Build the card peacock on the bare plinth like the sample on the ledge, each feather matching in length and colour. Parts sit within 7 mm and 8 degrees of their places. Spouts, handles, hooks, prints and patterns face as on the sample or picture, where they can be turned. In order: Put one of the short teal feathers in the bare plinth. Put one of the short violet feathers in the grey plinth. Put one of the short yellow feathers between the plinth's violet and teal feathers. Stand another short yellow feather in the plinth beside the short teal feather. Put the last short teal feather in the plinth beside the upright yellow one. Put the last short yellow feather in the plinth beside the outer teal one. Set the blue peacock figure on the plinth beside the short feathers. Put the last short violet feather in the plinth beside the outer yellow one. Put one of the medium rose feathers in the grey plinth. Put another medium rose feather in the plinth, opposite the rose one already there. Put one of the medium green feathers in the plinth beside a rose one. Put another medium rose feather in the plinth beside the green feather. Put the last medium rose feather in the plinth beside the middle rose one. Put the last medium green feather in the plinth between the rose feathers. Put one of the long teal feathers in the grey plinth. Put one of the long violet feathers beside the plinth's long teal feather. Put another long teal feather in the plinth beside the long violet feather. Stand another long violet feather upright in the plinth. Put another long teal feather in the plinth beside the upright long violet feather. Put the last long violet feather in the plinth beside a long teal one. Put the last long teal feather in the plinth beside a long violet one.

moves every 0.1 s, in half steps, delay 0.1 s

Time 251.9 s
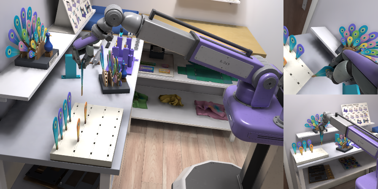C531 R459629523500600499401500485000t515541622i523555621m507553623r492528565l483531556e510587533

R523486621484482500500
R523486623484482500500
R521486623484482500500
R521486619484484500500
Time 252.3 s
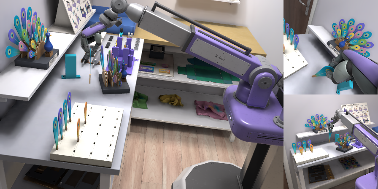C531 R463627547501599487404497473000t515541622i523555621m507553623r492529564l483531556e512586561

R523486621484484500500
R523486621484482500500
R521490619486484500500
R521496611488486500500
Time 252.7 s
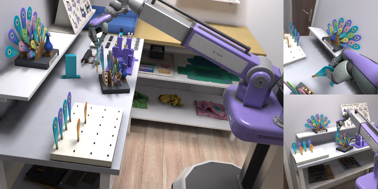C531 R467625568502597478407494463000t515541622i523555621m507553623r492529564l483531556e513586582

R520508591492490498500
R516518560
R511520528
R506516506500500500500
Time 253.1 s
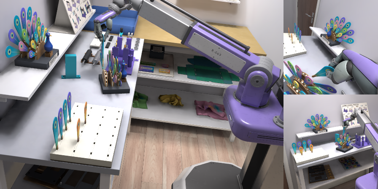C531 R470627584505596473409493458000t515541622i523555621m507553623r492529564l483531556e513588602

R502510498
hold
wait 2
Rm499491495
R502498498
